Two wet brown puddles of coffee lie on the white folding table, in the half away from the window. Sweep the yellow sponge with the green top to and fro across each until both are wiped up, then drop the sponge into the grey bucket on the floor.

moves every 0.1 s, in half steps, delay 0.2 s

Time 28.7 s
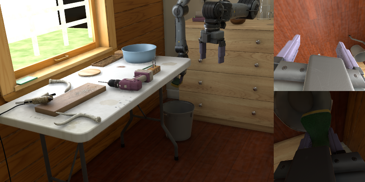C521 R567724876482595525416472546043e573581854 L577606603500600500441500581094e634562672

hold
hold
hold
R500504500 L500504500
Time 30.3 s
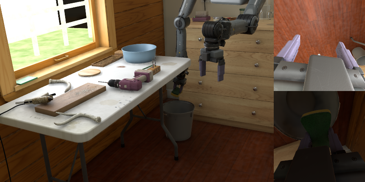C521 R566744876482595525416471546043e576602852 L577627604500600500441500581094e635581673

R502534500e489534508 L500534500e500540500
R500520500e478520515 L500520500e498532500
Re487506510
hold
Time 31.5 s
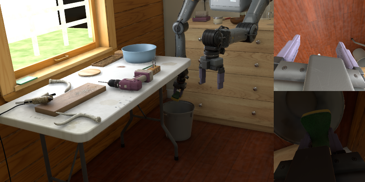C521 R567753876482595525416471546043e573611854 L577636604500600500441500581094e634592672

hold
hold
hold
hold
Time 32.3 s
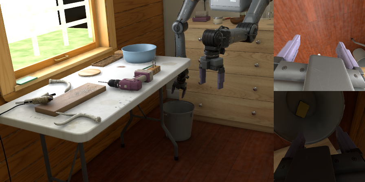C521 R567752876482595525416471546080e573610855 L577636604500600500441500581094e634592672

R512436482500500500512
R512446484
R509464489
R503484496
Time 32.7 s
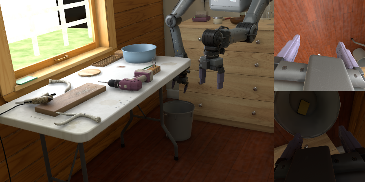C521 R569739872481595526416471546094e562599864 L577636604500600500441500581094e634592672

hold
hold
hold
hold
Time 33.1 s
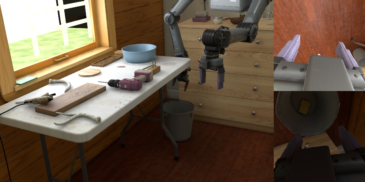C521 R570735871481595526416471546094e559596867 L577636604500600500441500581094e634592672

hold
hold
hold
hold
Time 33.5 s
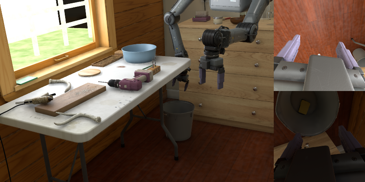C521 R570735871481595526416471546094e559596866 L577636604500600500441500581094e634592672

hold
hold
hold
hold
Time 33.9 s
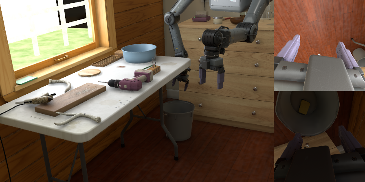C521 R570735871481595526416471546094e559596866 L577636604500600500441500581094e634592672

hold
hold
hold
hold
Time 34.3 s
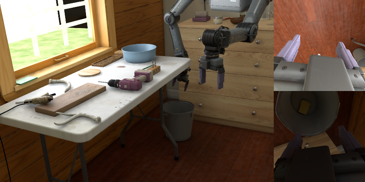C521 R570736871481595526416471546094e559596866 L577636604500600500441500581094e634592672

hold
hold
hold
hold
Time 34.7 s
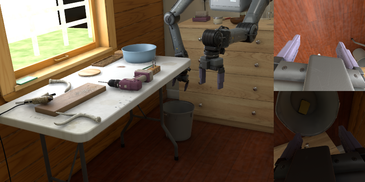C521 R570736871481595526416471546094e559596866 L577636604500600500441500581094e634592672

done
